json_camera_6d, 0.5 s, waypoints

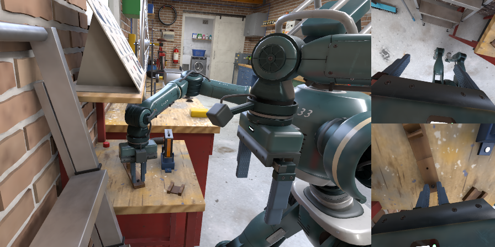R -153 176 759, -6 95 32, 92 -7 39, 19. L 114 109 383, -6 95 32, -13 -32 94, 110. Base. Camera 444, 6 -95 -32
{"right": {"position": [-0.153, 0.176, 0.759], "rotation": [-0.387, -0.318, 0.866, 0.920, -0.070, 0.386], "gripper": 0.019}, "left": {"position": [0.114, 0.109, 0.383], "rotation": [-0.989, -0.019, -0.146, -0.132, -0.323, 0.937], "gripper": 0.110}, "base": [0.000, 0.000, 0.000]}

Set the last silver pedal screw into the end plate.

{"right": {"position": [-0.153, 0.173, 0.759], "rotation": [-0.386, -0.319, 0.865, 0.920, -0.066, 0.386], "gripper": 0.000}, "left": {"position": [0.114, 0.109, 0.383], "rotation": [-0.989, -0.019, -0.146, -0.132, -0.323, 0.937], "gripper": 0.110}, "base": [0.000, 0.000, 0.000]}
